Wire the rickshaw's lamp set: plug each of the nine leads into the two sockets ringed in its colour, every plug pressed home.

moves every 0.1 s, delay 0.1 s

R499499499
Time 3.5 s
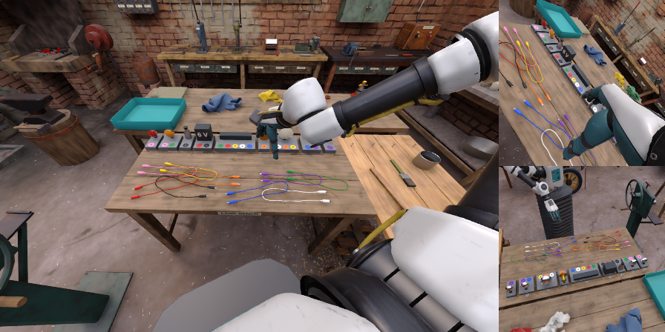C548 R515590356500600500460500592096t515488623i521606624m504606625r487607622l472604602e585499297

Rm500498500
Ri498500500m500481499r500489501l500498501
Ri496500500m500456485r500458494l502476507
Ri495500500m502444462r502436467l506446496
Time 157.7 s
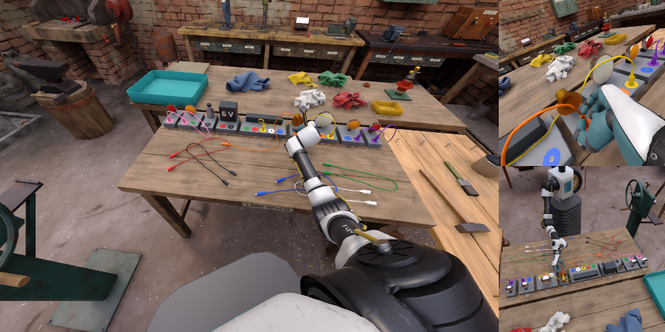C551 R564632421463562569588499548002t517534606i519558607m507544574r490540566l479539560e563615296

Rr500500501
Rt500500501i500499500r500500501
R500499499t501503498i501496498m500500499r500500498l500500499
R500500499t501504497i501495497m500500497r500500497l500500497
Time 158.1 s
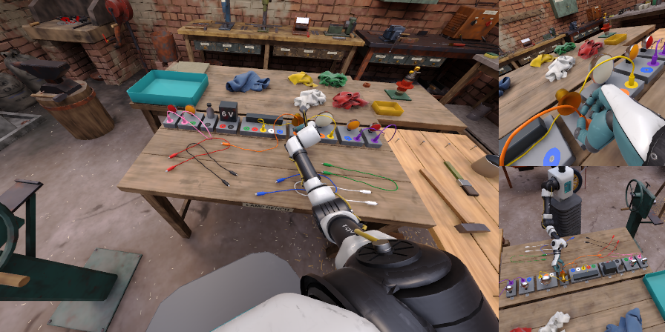C551 R564632421463562569588499548000t518536606i519556608m507544574r490540566l479539560e563615296

R499502499t501504498i501496498r500500497
R499505499t500504498m500500497r500500497l501500497
R500508500t500506498i501495498m500500497r500500497
R500510500t500507497i501494497m500500497r500500497l501501498
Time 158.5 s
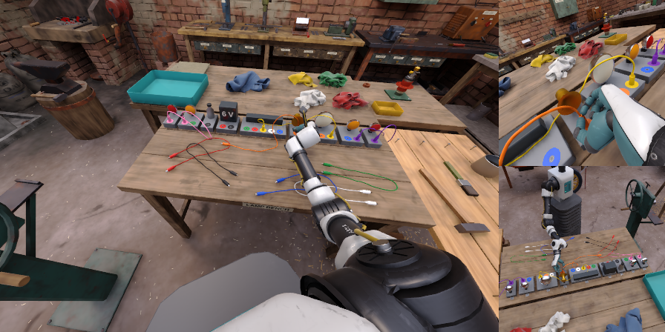C551 R564632422463562570588499548000t519536605i519556607m507544570r490540562l479539556e563615297

R500512500499500500500i501493497m500500497r500500497l500500498
R499513500t499509496i501492496m500500497l500500498
R499514499t499510496i501491496m500500497r500501497l500500498
R499514497t499511495m500500497l500501498
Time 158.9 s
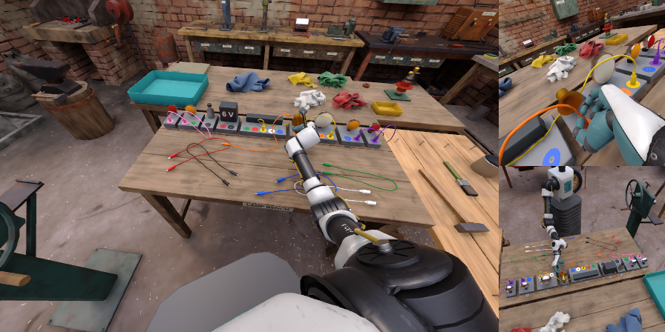C551 R565633423463561570588498548000t520536605i520555606m507544566r490540559l479540554e563615298

Rm500500497r500501498l500501498
Rm500501498r500501498
hold
Rr499501499l500501499
hold
R500507499t499505498i499495498r500501500
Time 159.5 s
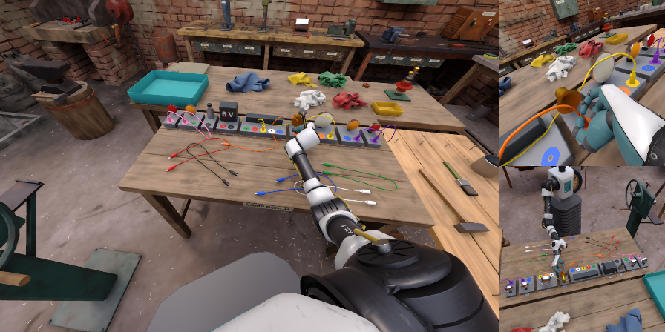C551 R564633423463561570588498548000t521536606i521555606m507545563r490542556l478541551e563615297

R500501498t501500500i500499500r501500500l500499501
R500498497t500498500i500502500
R500497496t500496500i501505500
R502495492t499489500i500513501m500499503r500499502l500500502
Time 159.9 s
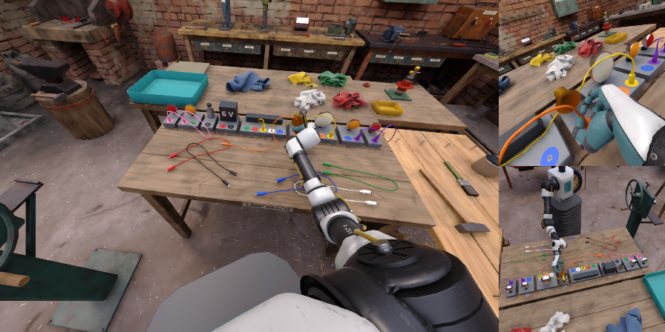C551 R565633421463562569588499548000t521535606i521556606m507545563r491542557l478541552e563615296

R505491487t498482501i498522501m500499507r499499504l501498503
R509485482t495487501i497516501m500498507l501499505
R513480476t497492500m500500506r500499506
R511482479t498498500i497501500m500500505l500500503
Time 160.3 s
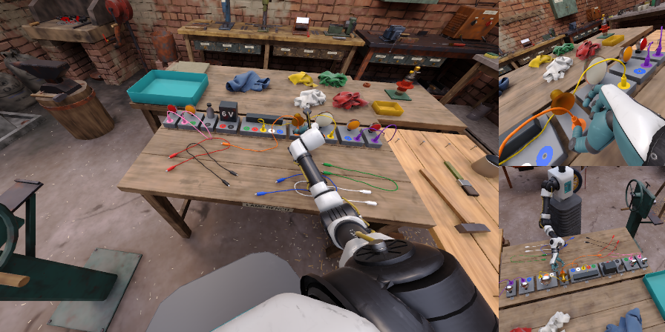C551 R568630416463562569588499548026t518519607i519576607m507543570r490541560l479539556e569615292

R505489488r500500504
Rr500500502l500500502
Rr500500502
hold
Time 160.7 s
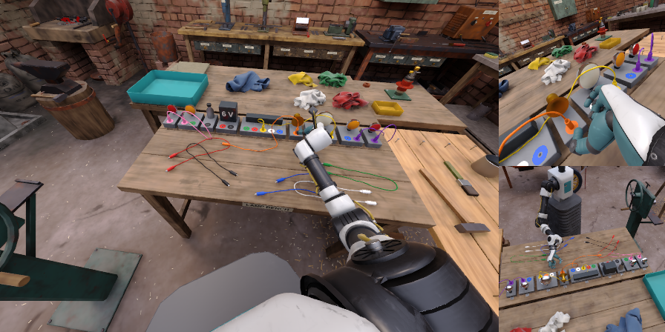C551 R570626412463562569588499548027t517518606i516576607m507543574r490540565l478539559e576615288

hold
R502491490
R502484482500499500500
R492477476499496499500
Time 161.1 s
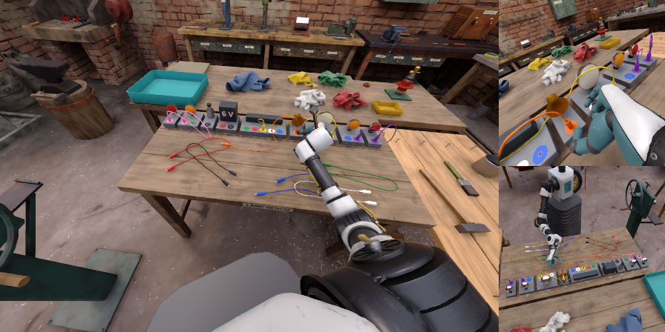C551 R570625409463562569588499548027t517518606i516576607m507543574r490540566l478539559e577614287

R478475475498493498500
R460476481497490496500
R446481490497487495500
R437487497496485495500
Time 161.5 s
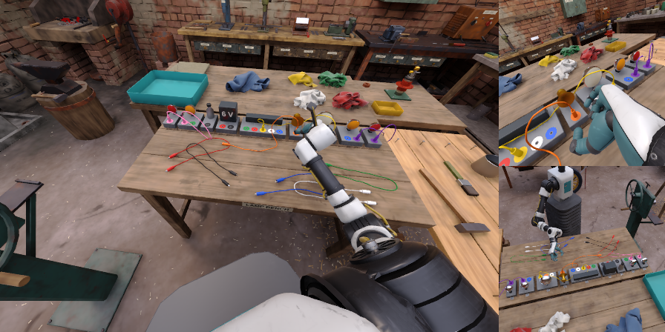C551 R556615401457566562581497559027t517518606i516576607m507543574r490540566l478539559e578615285

R435492500495483494500
R436496501495482494500
R436500501495481494500
R436504500494481494500
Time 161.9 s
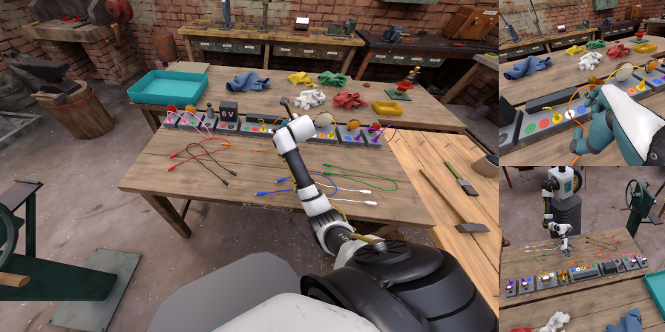C551 R529614401450574545563496578027t517518606i516576607m507543574r490540566l478539559e554620291

R436508500494481494500
R437512500495482494500
R438516500496483494500
R441519500496485495500
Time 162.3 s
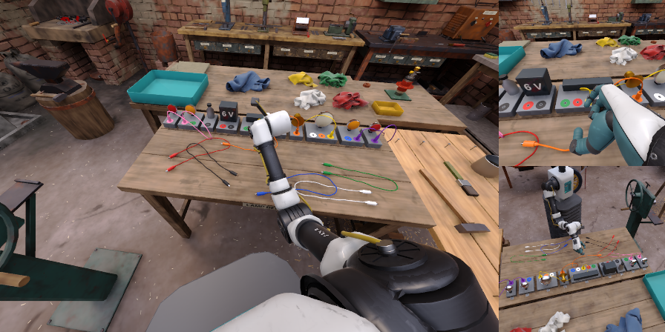C551 R503620400448581525541498591027t517518606i516576607m507543574r490540566l478539559e533619295

R446521500497487496500
R457521500498491497500
R467521500499494498500
R479518500
